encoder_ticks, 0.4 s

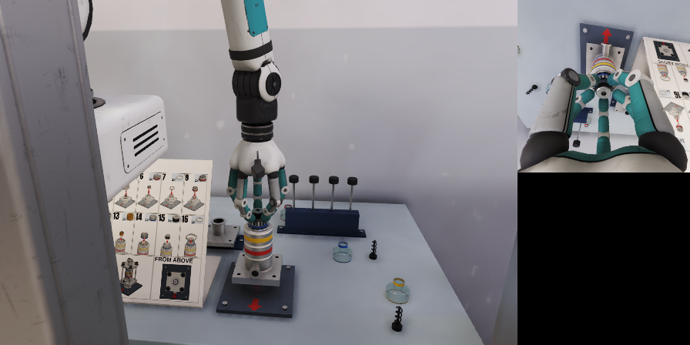R joints 33 35 130 1 15 -77, 377 -204 186, 0 0 -100, 73 68 0, 31, tips 0 -24 146, 22 -8 147, 13 19 146, -14 19 147, -23 -8 146. Torso joints 936. Base. Camera -326 -287 520, 94 11 -34, 11 -99 -1
2422,2448,3528,2056,2216,1176,31,0,-24,146,22,-8,147,13,19,146,-14,19,147,-23,-8,146,936,0,0,2048

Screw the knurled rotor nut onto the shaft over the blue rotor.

2421,2449,3526,2054,2218,1190,23,0,-20,146,17,-5,147,12,16,146,-12,16,147,-19,-6,146,936,0,0,2048
